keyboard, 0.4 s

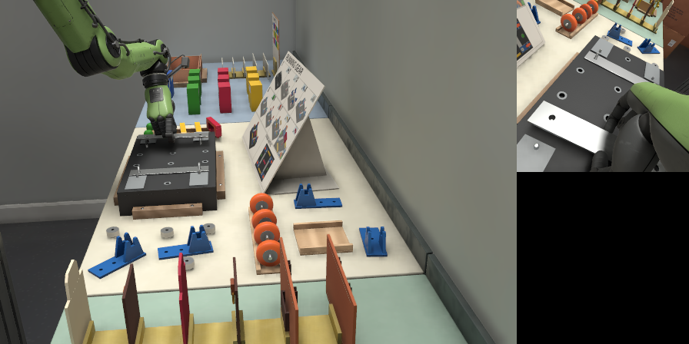R -232 490 1373, 15 98 14, 5 13 -99, 14, tips 17 27 107, 18 66 108, 6 45 62, -10 43 56. Base. Camera 566, -1 39 92, 100 3 0

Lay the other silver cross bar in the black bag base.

> f9 j1 x14
